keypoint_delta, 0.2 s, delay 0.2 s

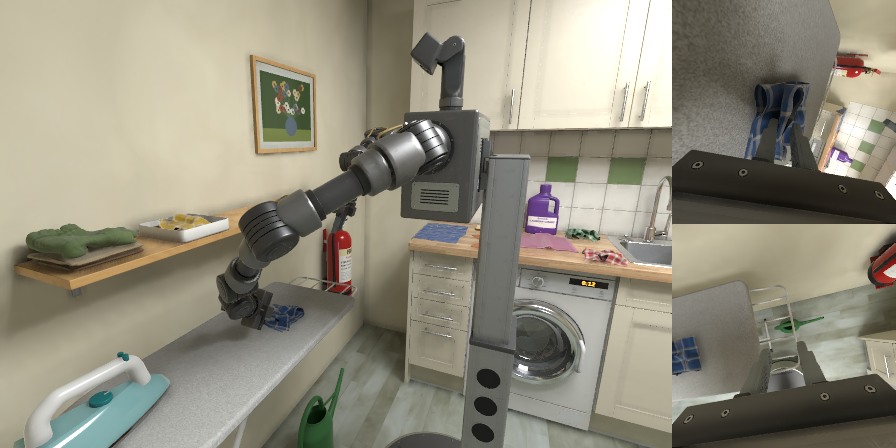R 1 350 1398, -33 94 12, 43 3 90, 36. L -206 534 1030, 30 57 76, 29 -82 50, 18. Base. Camera 1451, 0 23 97, 100 1 0

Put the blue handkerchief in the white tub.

R500500500 L490494478501498503498505498 B500500500
